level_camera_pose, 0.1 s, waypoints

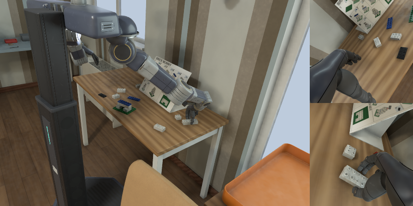R 264 743 1212, 0 100 0, -21 0 98, 41, tips 15 19 124, 23 75 125, 6 75 125, -10 40 66, -21 39 59. L -465 563 1657, 0 100 0, -98 0 -20, 96, tips 15 12 123, 21 -106 124, 4 -106 125, -13 -107 122, -28 -104 102. Base. Camera 765, 3 46 89, 100 -6 0
R566686553500600500479500598041t500500500i500500500m500500500r500500500l500500500 L384641664500600500402500480096t500500500i500500500m500500500r500500500l500500500 B500500500

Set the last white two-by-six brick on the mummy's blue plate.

R566686553500600500479500598013t500513500i500487500m500488500r500500501l499500501 B501500500
